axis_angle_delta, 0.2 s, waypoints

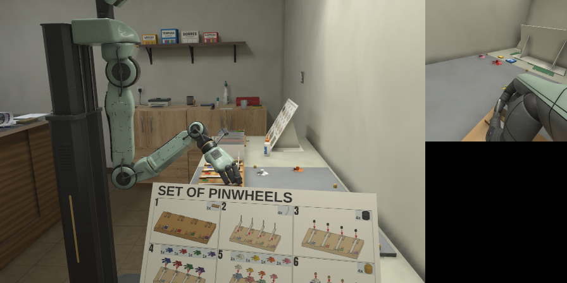R 506 -51 51, 45 8 -89, 30 -95 7, 1, tips 23 40 129, 24 68 131, 8 53 77, -14 51 68. Base. Camera 476 -1281 498, -5 97 -22, 100 5 -2

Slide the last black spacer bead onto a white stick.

position: 0.0 0.0 0.0; gripper: 0.0; thumb: 0.0 0.4 -0.2; index: 0.1 -0.3 -0.1; middle: 0.0 0.0 0.0; ring: 0.0 0.0 0.0
base: 0.0 0.0 0.0
